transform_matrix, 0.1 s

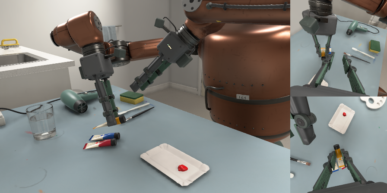R 706 -84 86, -1 35 -94, 72 65 24, 22. L 602 -78 165, 38 -60 -71, -92 -35 -19, 34. Camera 994 434 348, -59 -74 -33, -77 63 -4
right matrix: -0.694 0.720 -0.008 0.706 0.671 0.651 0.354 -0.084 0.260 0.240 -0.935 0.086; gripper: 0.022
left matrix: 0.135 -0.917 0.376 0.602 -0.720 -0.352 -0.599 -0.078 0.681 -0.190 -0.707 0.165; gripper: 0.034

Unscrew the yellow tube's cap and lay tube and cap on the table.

right matrix: -0.523 0.852 0.030 0.664 0.693 0.404 0.597 -0.113 0.496 0.333 -0.801 0.104; gripper: 0.018
left matrix: 0.135 -0.916 0.377 0.601 -0.720 -0.352 -0.598 -0.078 0.680 -0.191 -0.708 0.165
